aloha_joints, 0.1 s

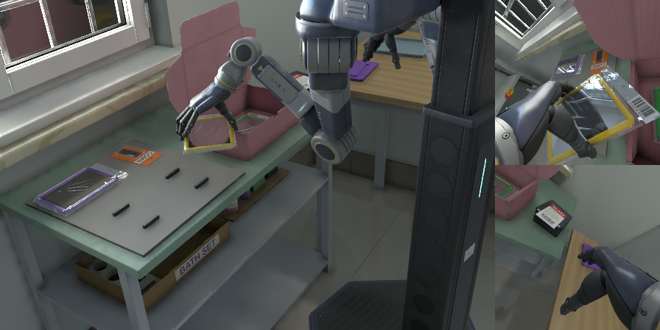R joints 93 20 -50 128 40 -104 -18, 342 -361 141, 0 0 -100, 100 0 0, 96, tips 15 -12 123, 21 106 124, 4 106 125, -13 107 122, -28 104 102. L joints -50 26 56 119 -46 -97 22, 424 279 124, 0 1 -100, -61 -79 0, 96, tips 15 22 118, 21 -113 120, 4 -113 121, -12 -113 118, -28 -104 102. Torso joints 557. Base. Camera -588 1017 747, 66 -56 -51, -68 -73 -7
[-0.881, 0.452, 0.982, 2.079, -0.807, -1.689, 0.386, 1.00, 0.015, 0.022, 0.118, 0.021, -0.113, 0.120, 0.004, -0.113, 0.121, -0.012, -0.113, 0.118, -0.028, -0.104, 0.102, 1.624, 0.346, -0.869, 2.234, 0.691, -1.822, -0.317, 1.00, 0.015, -0.012, 0.123, 0.021, 0.106, 0.124, 0.004, 0.106, 0.125, -0.013, 0.107, 0.122, -0.028, 0.104, 0.102, 0.557, 0.000, 0.000, 0.000]

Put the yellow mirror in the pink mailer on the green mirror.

[-0.968, 0.465, 0.943, 2.048, -0.787, -1.685, 0.375, 1.00, 0.012, 0.009, 0.122, 0.020, -0.097, 0.125, 0.005, -0.106, 0.122, -0.012, -0.107, 0.120, -0.028, -0.106, 0.102, 1.626, 0.342, -0.870, 2.233, 0.689, -1.820, -0.321, 1.00, 0.015, -0.012, 0.123, 0.021, 0.106, 0.124, 0.004, 0.106, 0.125, -0.013, 0.107, 0.122, -0.028, 0.104, 0.102, 0.558, 0.000, 0.000, 0.000]
